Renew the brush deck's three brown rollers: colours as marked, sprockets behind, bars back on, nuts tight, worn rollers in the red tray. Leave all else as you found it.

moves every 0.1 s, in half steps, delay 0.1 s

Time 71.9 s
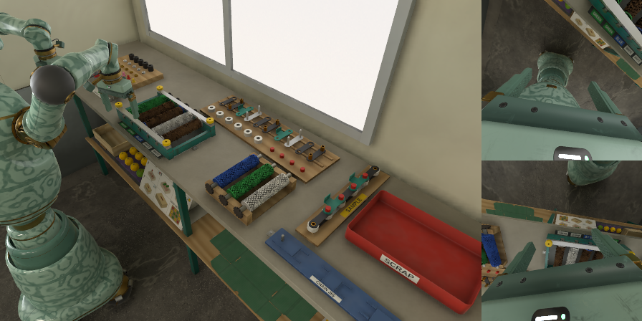C541 R393657496501600500408500540110e389590425 L319656541500600501592500461110e254605570

hold
B501499499
B504498495
R500500500 L500500500 B508496490
B512494485
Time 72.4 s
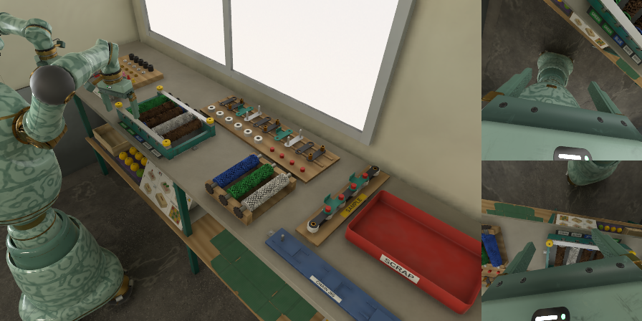C541 R395656495501600500409501541110e390590424 L322656542501600501591500459110e257605572

B515492481
B518490477
B521489474
B523488470
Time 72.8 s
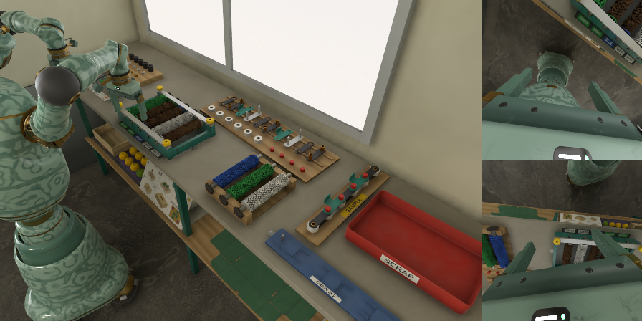C541 R404656493501600500412500547110e394590422 L334656544501600501588500453110e271605579

B525486468
B527485466
B528485465
B527485465
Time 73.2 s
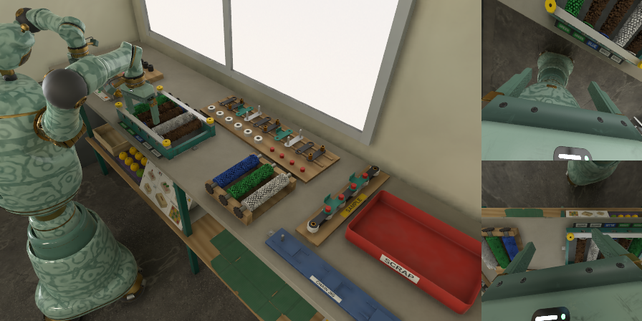C541 R418657488500600500417500556110e400590419 L353656546500600500583500444110e294605587

B527485465
B526486466
B526486467
B524487470
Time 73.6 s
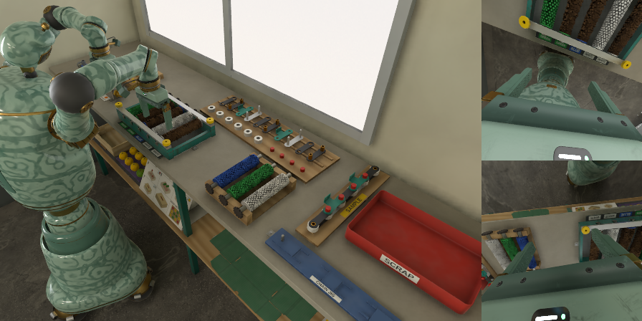C541 R430657482501600500424500565110e406590415 L372656546501600500577500436110e318605593

B521489473
B518490477
B515492481
B512494486
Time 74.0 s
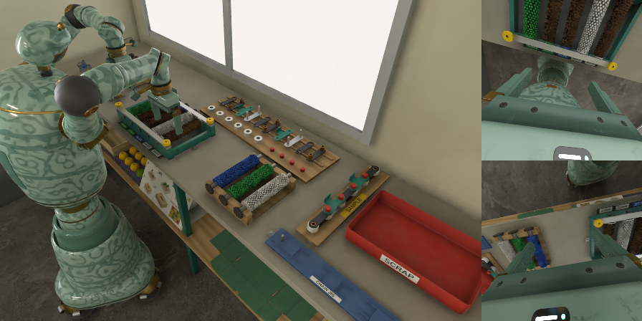C541 R439657476500600500429500570110e410590411 L386656545500600500572500430110e335605596

B508496490
B504498494
hold
hold
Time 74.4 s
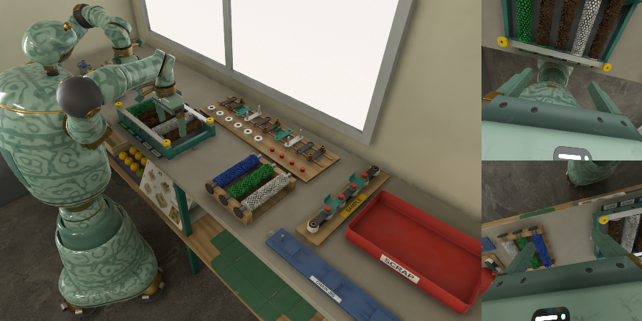C541 R441657475500600500430500571110e410590410 L389656544501600500570500429110e339605596

hold
hold
hold
hold
hold
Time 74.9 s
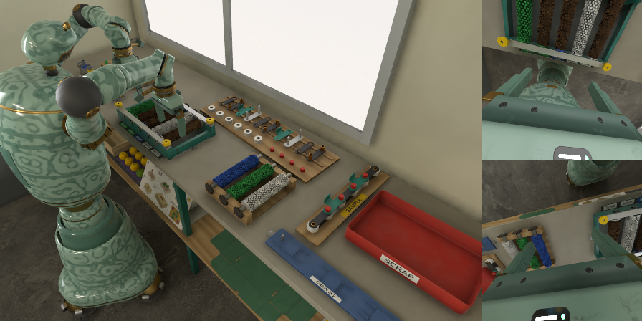C541 R441657475501600500430500571110e410590410 L389656545501600500570500429110e339605596

R500500498502502500500
R501502496504506501500
R501504494507510503500e503518483
R503506491511516504500e506530473
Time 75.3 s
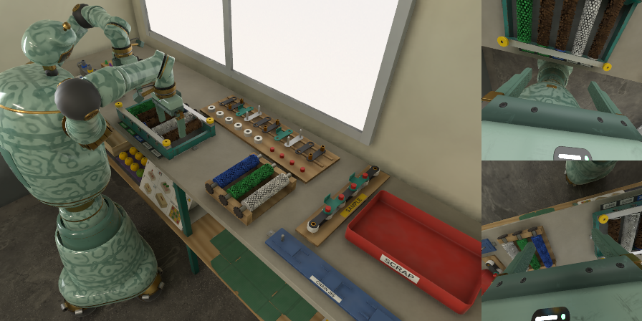C541 R441657474499600503433497574110e410592408 L389656545501600500570500429110e339605596

R505510491513522506500e506540465
R503514491516526510500e510548462
R501518494518528513500e513560457
R500524500521528515500e520570458
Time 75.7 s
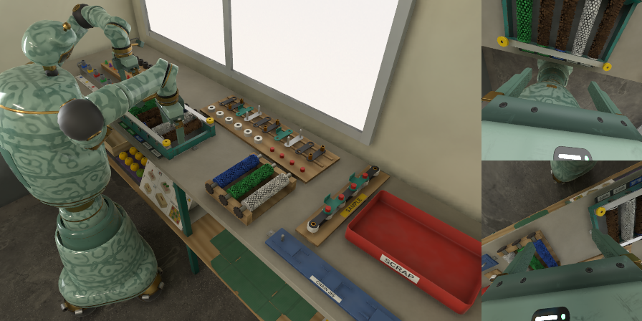C541 R442660473494599516449483584110e412603399 L389656545501600500570500429110e339605596

R497528509521530519500e526580463
R495532517520528523500e534588472
R489534530518526525500e542592485
R484532541514522526500e548590496
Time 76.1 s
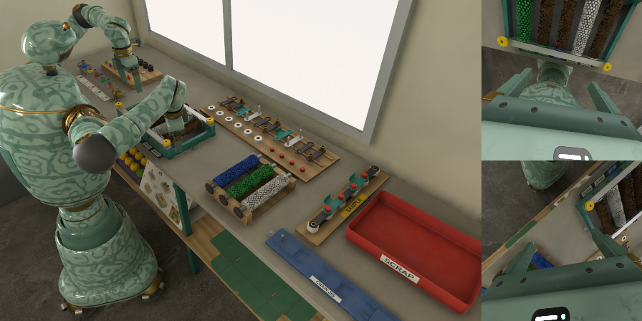C541 R441667476483593533472463589110e419622393 L389656544501600500570500429110e339605596

R478530552511518529500e558592511
R471526561506512527500e565582528
R467522568502508524500e568566542
R461518571497506521500e572550555
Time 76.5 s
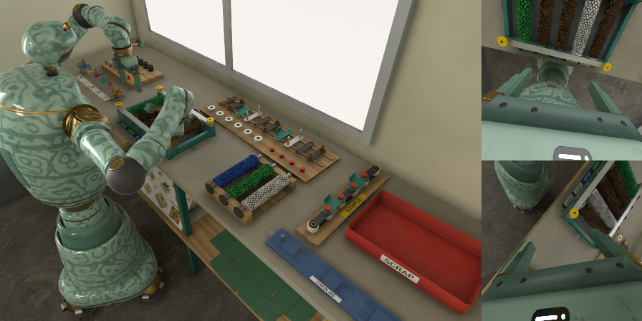C541 R435673490468586541490454588110e434640399 L389656544501600500570500429110e339605596

R458512568490504516500e567536566
R455508562485502510500e565516575 Le500498498
R457508558483500505500e561498579
R459506549479502497500e552480581
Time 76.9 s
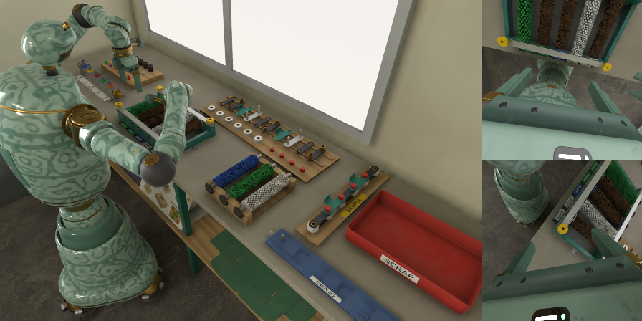C541 R426676504462586533496463593110e448644415 L389656544501600500570500429110e339605596

R466508540476504492500e542464582
R474506528475506486500e531450576
R483506519477508481500e521444569
R490506514478510479500e510440561 Le498500500
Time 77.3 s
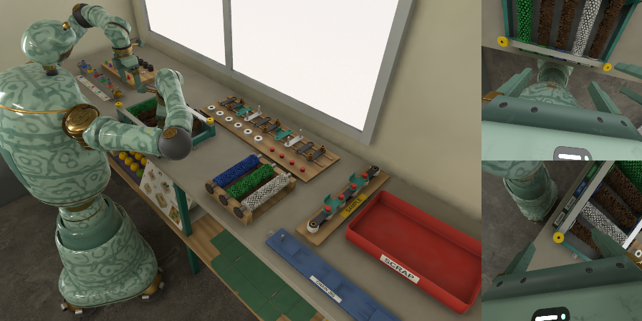C541 R420678511472594517497482598110e455634432 L389656545501600500570500429110e339605596

R499506508480510477500e502438552
R507502503482512477500e495438543
R508500499486512478500
R510500496489512480500e489452530
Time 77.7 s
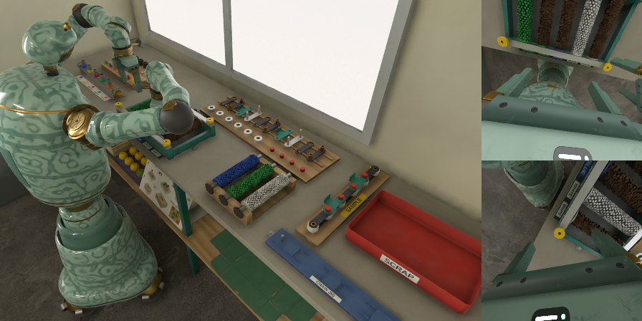C541 R421679512490599505504495600110e455622442 L389656545501600500570500429110e339605596

R510500498491510483500e489460522
R510498498494508487500e490470516
R506498497495504493500
hold
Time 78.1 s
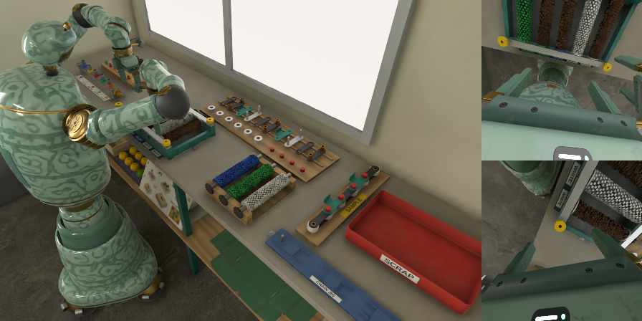C541 R423679511499600500510500599110e453615446 L389656545501600500570500429110e339604596

R500498498500500498500
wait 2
R498500500
hold
R500504500500498500460 L494502503500502500460
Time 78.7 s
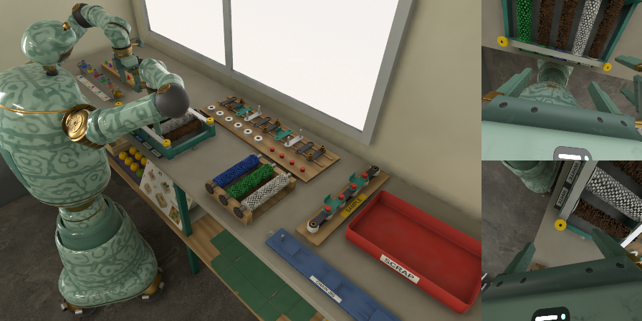C541 R423679511500600500510500599110e453614446 L389656545501600500570500429110e339605596

R498522500500488502460 L481516519500506500460
R498538500500480502460 L464532538500510500460
R498542500500478500478 L448546557498514502478
R498536498502480500500 L440554566498516502500
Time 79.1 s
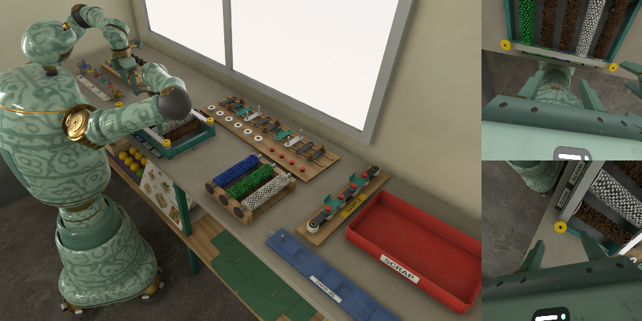C541 R423685511499600500500500600048e455619448 L384661550501600500566500425047e332609604

R498518498 L438554567500516500500
R498504498500498500500 L438554565502518500500
L438554567500518500500
R500500500 L436554569500518502500
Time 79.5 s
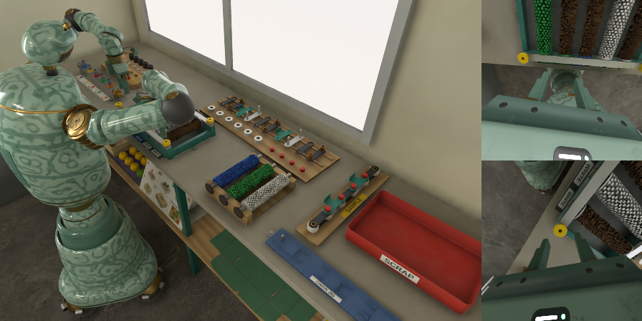C541 R423688511499600500493500600048e456621448 L370673565501600500555500417048e314617615

L438554567500516502500
L442552564502516500500
L452542552502514500500
L465530536500510502500
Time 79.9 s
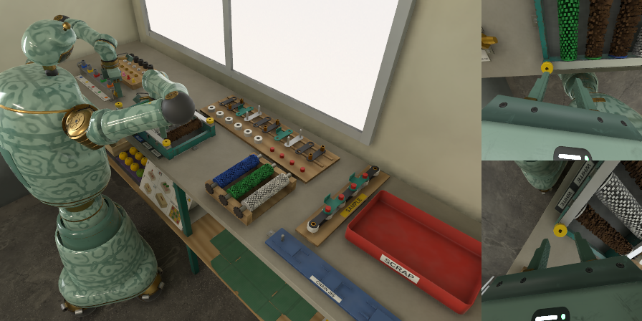C541 R423688511499600500493500600048e456621448 L357685580501600500545499410048e295625620

L483514519
hold
L500498500502500500500
hold
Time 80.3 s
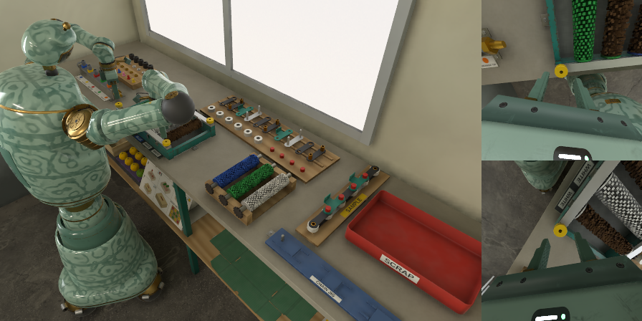C541 R423688511499600500493500600048e456621448 L354688583500600500542500409048e292627620

hold
R497526496 L496528499
R497554494500500498500 L493556497
R497560496 L496562499
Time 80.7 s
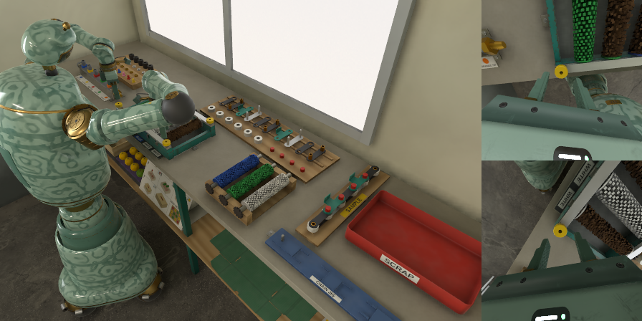C541 R423692511500600500493500600048e457624449 L353693583500600500542500409048e293630620

R498552498 L498552498
R498530498 L500530498
R498508498500498500474 L500508498500500500474
hold
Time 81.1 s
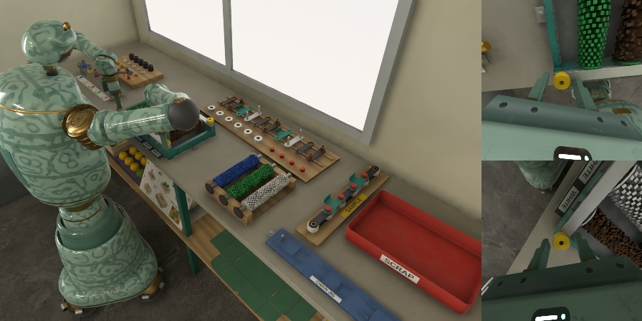C541 R423702511500600500493500600048e458628451 L353702583500600500542500409045e294634621

hold
hold
R500498500502492500500 L500498500500492500500
R500498500502452500500 L500498500500450500500
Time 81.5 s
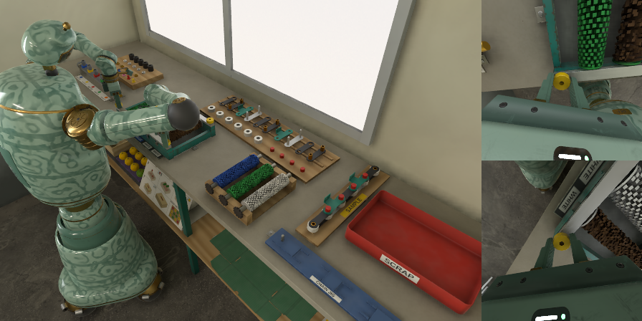C541 R423701511500600500492500600031e458628450 L353702583500600500542500409030e294634621

R500498500500406500500 L500498500502406500500
R500498500500386500500 L500498500502386500500
R500498500500382502500 L500498498502382500500
R500498500500384502500 L500498498502384502500
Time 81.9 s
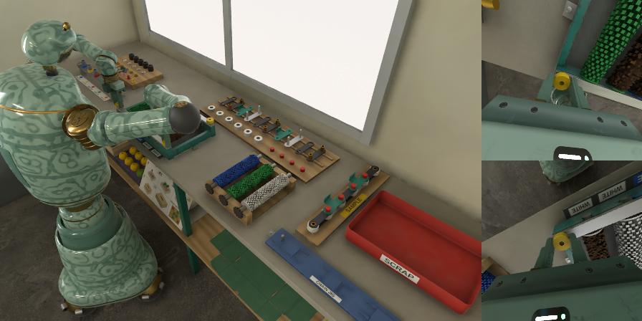C541 R423701511500600500430500571031e459633450 L353702583500600500591500458030e293638622

R500498500502384502500 L500498498500384502500
R500498500502384502500 L502498498500384502500
R500500500500382502500 L502498498500382502500
R500500500500382500500 L502498498500382502500
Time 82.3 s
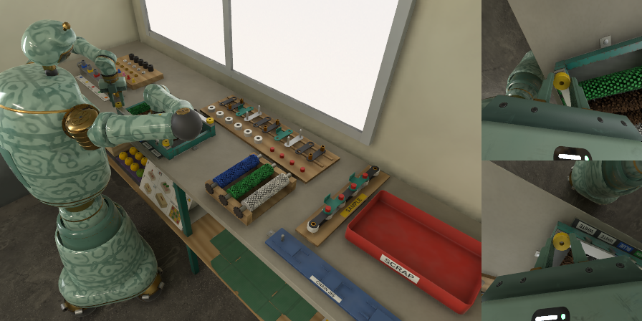C541 R423701511500600500400500490030e459638449 L353702583500600500590500544030e293642622

R500500500500382502500 L502498498500382500500
R500500500500384502500 L502498498500384500500
R500500500500382502500 L504498499500382502500
R500500500500380502500 L504498499500380502500
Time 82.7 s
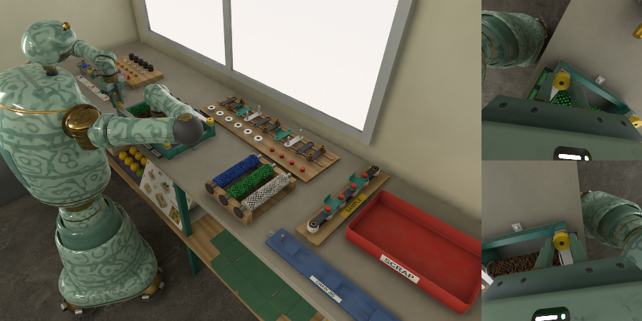C541 R423701511500600500446500416030e460643449 L353702583500600500521500598030e293647622

R500500500500382502500 L504498499500382500500
R500500500500382500500 L504498499502382500500
R500500500502384500500 L504498499502384500500e502516500
R498500500502382502500 L504498499502382500500
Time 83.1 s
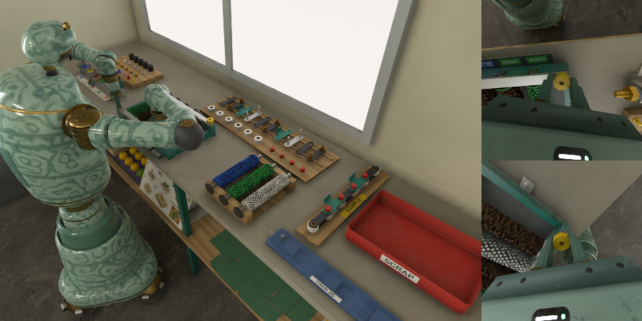C541 R423701511500600500531500405030e460647449 L353702583499600500437500578030e293652622

R498500500500382502500 L502498502502382500500
R498500500500382502500 L502498502502382502500
R498500500502382502500 L502498502502382502500
R498500500502380502500 L502498502502382502500
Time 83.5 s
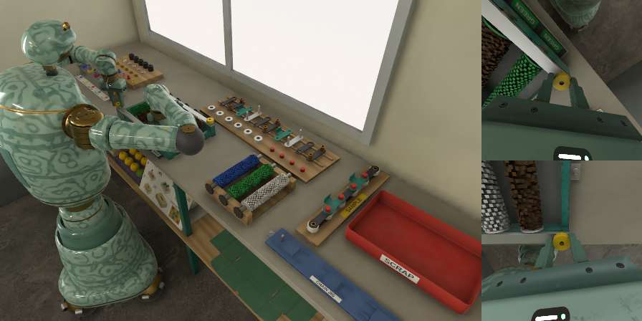C541 R423701511501600500594499465030e460652449 L353702583500600500400500499030e293657621

R498500500500382502500 L502498502502382502500
R498500500500382502500 L502498500500382502500
R498500500500392502500 L502498500500390502500
R498500500500432502500 L502498500500432502500
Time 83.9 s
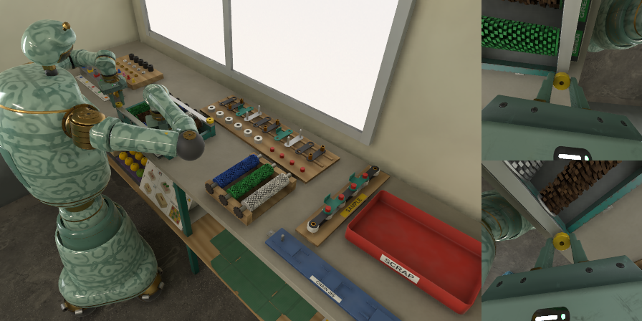C541 R423701511501600500586499551030e459658449 L353701583500600500437501422030e294663620

R498500500498476502500 L500498500500476500500
hold
hold
hold
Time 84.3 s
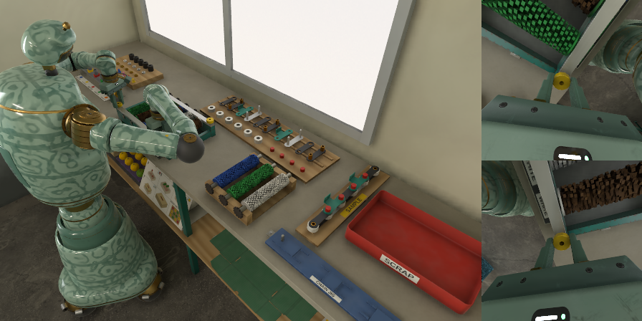C541 R423701511501600500574499567030e459658449 L353701583500600501455501411030e294664620

hold
hold
L500496500
hold
hold
R500500500500500500500
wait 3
R500500500500500500500
hold
hold
L500496500500500500500
R500500500500512502510 L500496500500512500510
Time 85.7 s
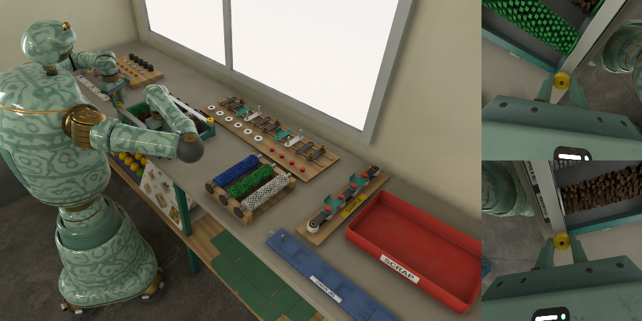C541 R423701511501600500573499568030e459658449 L353701583500600500454500411030e294664620

R498500500500556502509 L500496500500554500509
R498500500498600500500 L500498500500596500500
R500498498498614500500 L500500500500614500500
R500498498500616500500 L498498498500616500500
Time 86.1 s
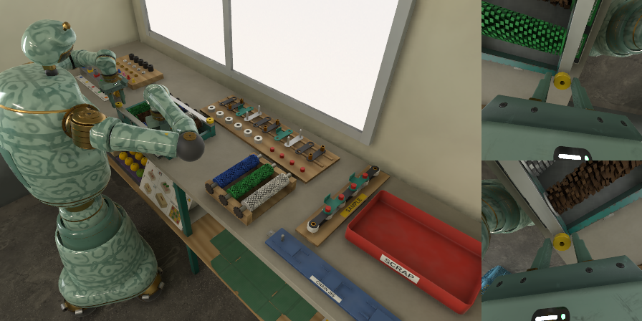C541 R423701511500600500597500523039e459654449 L353701583500600501417500444039e294659621

R500498498500618500500 L498498498498616500500
R498498500500618498500 L498500500498618498500
R498500500500618498500 L500500500500618498500
R498500500500616500500 L500498498500618498500
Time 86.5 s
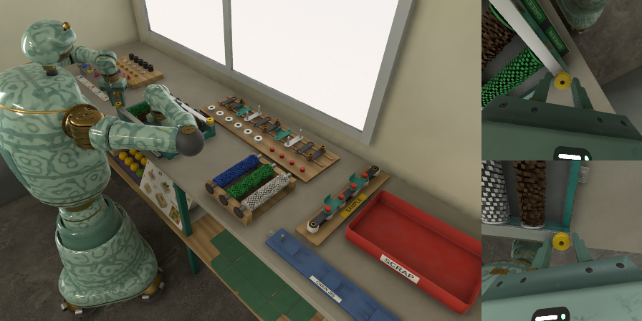C541 R423701511500600500579500439039e460649449 L353701583500600500404500529039e293653622

R502498498500618500500 L500498498500620500500
R502498498500618500500 L498500500500616500500
R500498500500618500500 L498500500500616500500
R498498500498618500500 L500498500500618498500
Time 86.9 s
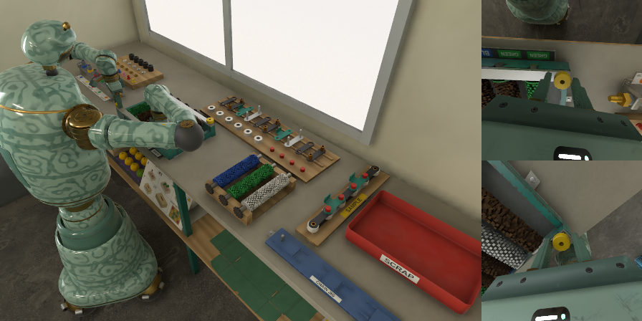C541 R423701510500600501501501400039e460644448 L353701583500600500463499593039e293648622

R498500500498618500500 L500498498498618498500
R500500500500618498500 L500498500498618500500
R500498498500618498500 L500498500500618500500
R500498498500618500500 L498500498500618500500
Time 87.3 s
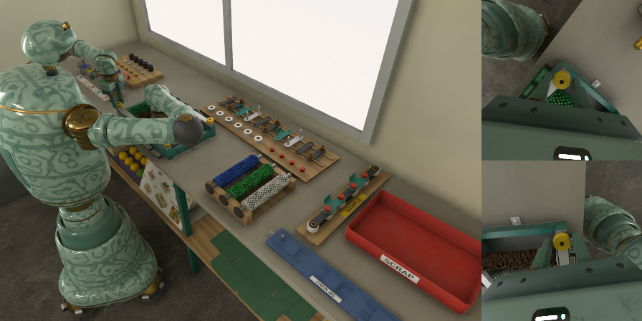C541 R423701511501600500422501437039e460639449 L353701583500600500550500586039e293643622

R498500500500616500500 L498500500500616498500
R500498500500618500500 L500498500498618498500
R500498500500618500500 L500498500498618500500
R500500498500616500500 L500498500500616500500
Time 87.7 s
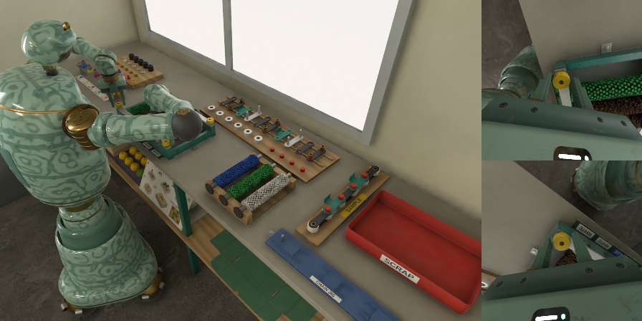C541 R423701511500600500402500522039e459634449 L353701583500600500599500514039e293639622

R500500498500616500500 L500500498500616500500
R498498500500616500500 L498500498500616500500
R498498500500616500500 L498498500500616498500e499476496
R500498500500606500500 L500498500500606500500
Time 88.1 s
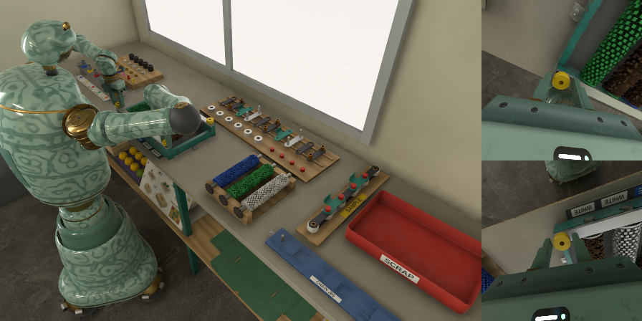C541 R423701511500600500455500589039e458629450 L353701583500600500574500432039e293635621

R500498498500568500500 L500498500500568500500
R500498498500516500483 L500498500500516500483
R498500500500452500500 L498500500500452500500
R498500498500404500500 L498500500500404500500
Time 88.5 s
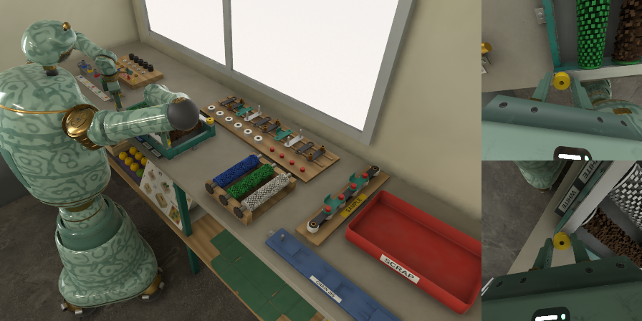C541 R423701511500600500488500599030e458628450 L353701583500600500546500411031e293634621

R498500498500384500500 L500500498500384500500
R498500498500380502491 L500500498500382500500
R498500498500380502500 L500500498500382500500
R498500498500380500500 L500500498500380502500
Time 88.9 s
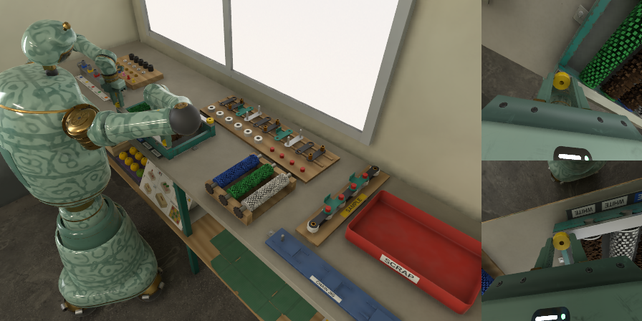C541 R423701511500600500417500555030e459633450 L353701583500600500597500477031e293639622

R500500498500382502500 L500500498500380502500
R500500498500382502500 L502500498500382502500
R500500498500382502500 L502500498500382502500
R500500498500382502500 L502500498500382500500
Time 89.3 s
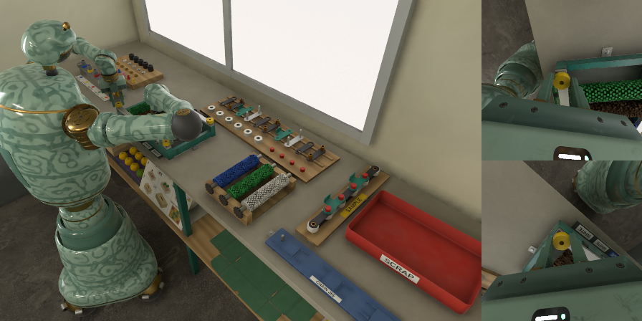C541 R423701511501600500405501469030e460638449 L353701583500600500578500562031e293643622

R500500498500382502500 L502500498500382500500e500514500
R500500498500384502500 L504500497500382500500
R500500498500382502500 L504500499500382500500
R500500498500384500500 L504500499500384500500
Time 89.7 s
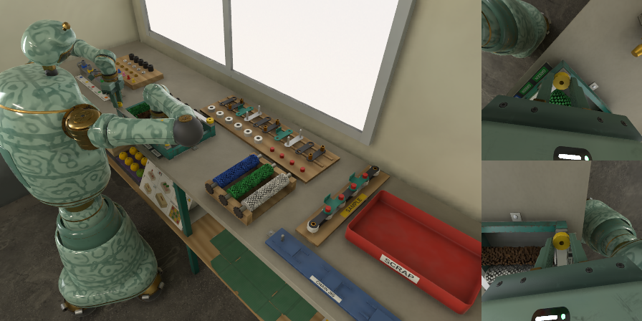C541 R422701511500600500465500406030e460643449 L353701583500600500500500600031e292647622

R500500498500384500500 L504500499502384500500
R500500500500382500500 L504500499502384500500
R500500500500380502500 L504500501500382500500
R500500500500382502500 L504500501500380500500
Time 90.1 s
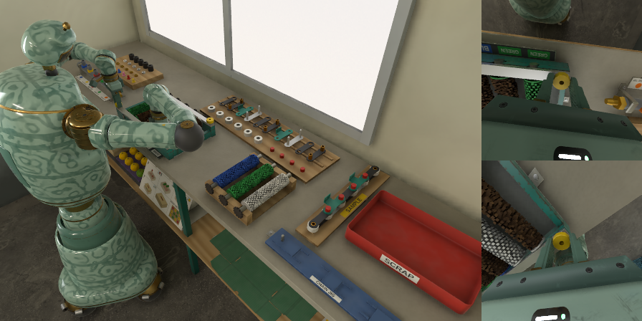C541 R423701510500600500551500414030e460648449 L353701583500600500422500563031e293652622

R500500500500382500500 L504500501502380502500
R500500500500382500500 L502500502502382502500
R500500500500384502500 L502500502502384500500
R500500500500382502500 L502500502502382500500
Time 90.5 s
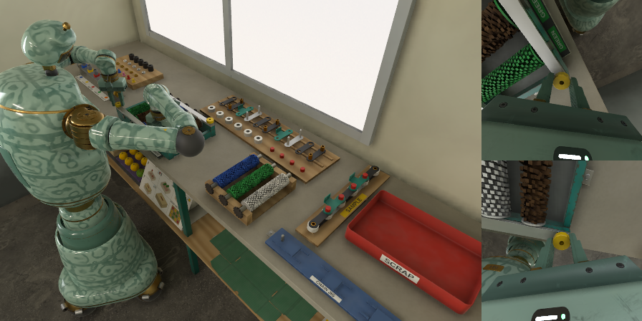C541 R423701510501600500599499486030e460653449 L353701583500600500402500479031e293658621

R498500500500382502500 L502500502500382502500
R498500500500394502500 L502500502500392502500
R498500500500438502500 L500500500500438500500
R498500500500478502500 L500500500500480500500
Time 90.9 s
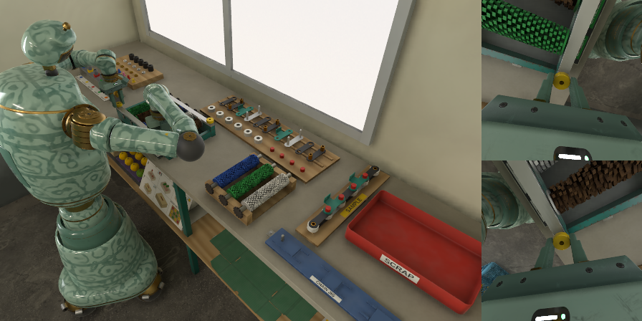C541 R423701510501600500579499561030e459658449 L353701583500600500448500414031e294663620

hold
L500500500500500500500
R498500500500512502510 L500500500500510500510
R498500500500556502509 L500500500500554500508
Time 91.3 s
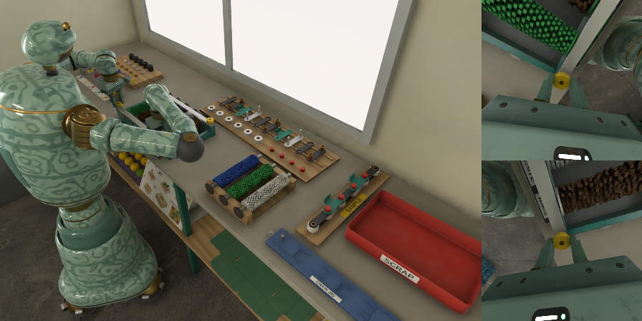C541 R423701510501600500577499564030e459657449 L353701583500600500450500413031e294663620

R498500500500598502500 L500500500500598500500
R498498500500616500500 L500498500500616498500
R500498500500618500500 L498498498498616498500
R500498500500618500500 L498498498500616500500
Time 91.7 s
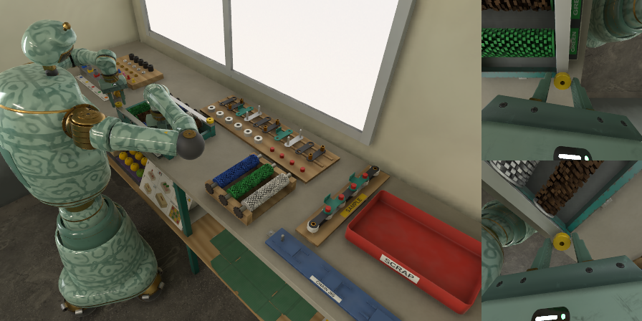C541 R423701511500600500600500498039e460652449 L353701583500600500406500467039e293657621

R500500498500618500500 L500498500500618500500
R500500498500616500500 L500498500500616498500
R498498500498616500500 L500500500500618498500
R498498500498616498500 L498500500500616500500
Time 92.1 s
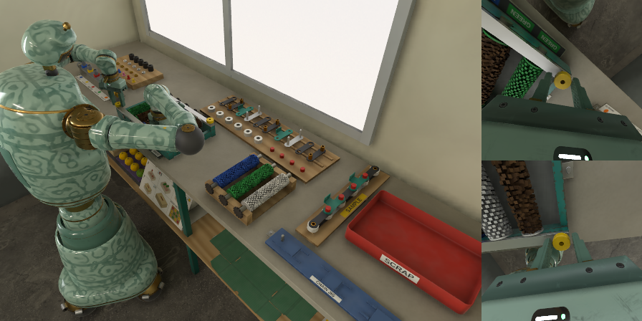C541 R423701510500600500560500420039e460647449 L353701583500600500415500553039e293651622

R500498500500618498500 L500498500500618500500
R500498498500618500500 L500498500498618498500
R500500498500618500500 L500498498498618500500
R500500500500616498500 L498498500500616500500
